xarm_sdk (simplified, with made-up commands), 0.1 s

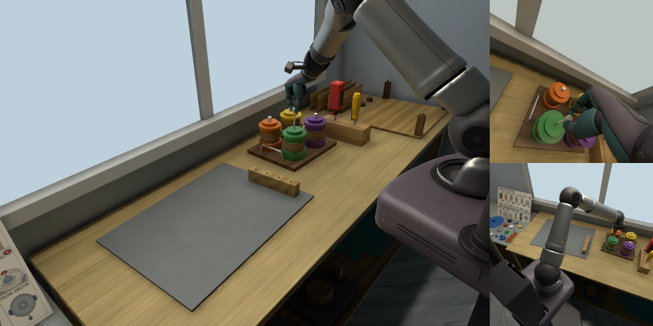R 689 -73 202, 0 1 -100, 100 -3 0, 2, tips 16 35 125, 16 59 126, 7 45 64, -10 42 57, -22 41 52. Base. Camera -215 655 645, 76 -43 -49, -52 -85 -5
arm.set_servo_cartesian([689.0, -72.6, 202.4, -179.8, -0.3, 88.3])
arm.set_gripper_position(18)
arm.move_thumb(15.8, 35.1, 124.6)
arm.move_index(15.7, 59.4, 125.6)
arm.move_middle(6.8, 44.8, 64.3)
arm.move_ring(-9.9, 42.4, 57.0)
arm.move_little(-21.6, 40.7, 52.1)
base.move(0.0, 0.0, 0.0)

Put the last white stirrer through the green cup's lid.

arm.set_servo_cartesian([688.2, -73.2, 194.7, -179.8, -0.3, 88.4])
arm.set_gripper_position(0)
arm.move_thumb(16.4, 42.6, 122.6)
arm.move_index(16.7, 52.1, 123.5)
arm.move_middle(6.8, 44.8, 64.1)
arm.move_ring(-10.0, 41.7, 57.4)
arm.move_little(-21.3, 40.7, 52.1)
base.move(-0.1, -0.1, 0.0)
